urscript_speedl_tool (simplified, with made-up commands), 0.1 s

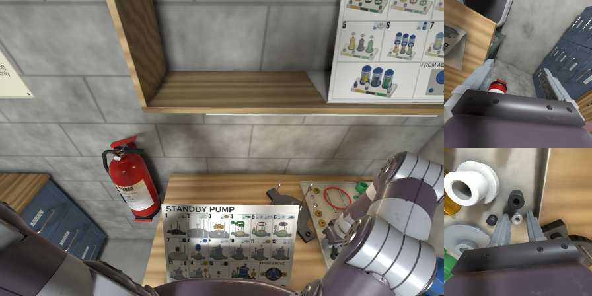R 415 787 287, 0 100 1, -99 0 -15, 33. L -384 589 119, 1 100 0, -96 1 -28, 94. Base. Camera 805, 0 69 72, 100 0 0

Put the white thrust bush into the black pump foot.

right: speedl(in_tool([0.000, 0.000, 0.000, 0.00, 0.00, 0.00]), a=5)
right: rq_move(255)
left: speedl(in_tool([0.000, 0.000, 0.000, 0.00, 0.00, 0.00]), a=5)
left: rq_move(0)
set_base([0.000, 0.000, 0.00])
